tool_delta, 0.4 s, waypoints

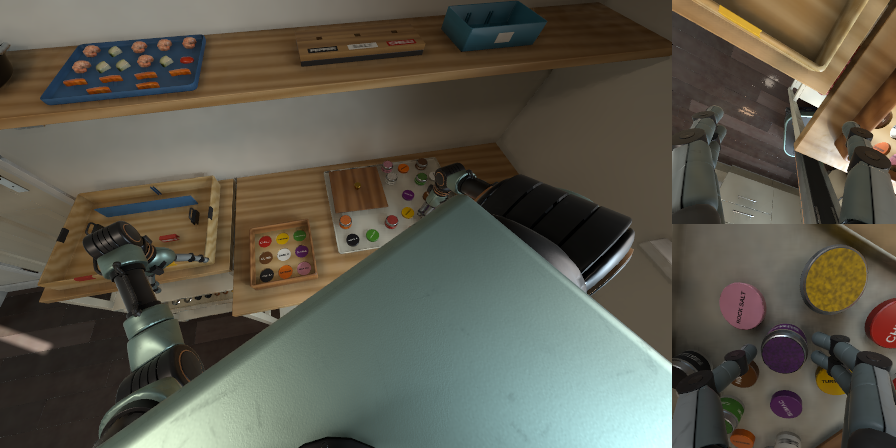R 391 792 499, 10 99 8, -77 13 -63, 60, tips 0 -39 145, 12 38 146, -12 38 146. L -479 678 198, 0 100 0, 82 0 58, 126, tips 0 75 145, 12 -74 147, -12 -74 147. Base. Camera 1687, 0 88 48, 100 0 0

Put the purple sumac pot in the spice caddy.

R499499503500500500471t500515499i500489500m500488500 L500500500500500500500
